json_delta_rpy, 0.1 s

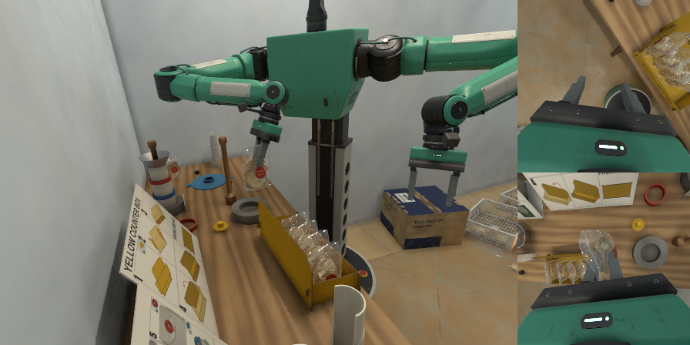R 459 -29 303, 38 -17 -91, -51 -86 -5, 18. L 415 440 257, 30 2 -95, 5 -100 0, 69. Base. Camera 1131 438 621, -75 -52 -40, -54 84 -8

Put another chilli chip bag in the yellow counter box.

{"right": {"position": {"x": -6.6, "y": 24.0, "z": -2.5}, "rotation": {"roll": 0.6, "pitch": 1.3, "yaw": -0.3}, "grip": 0.14}}
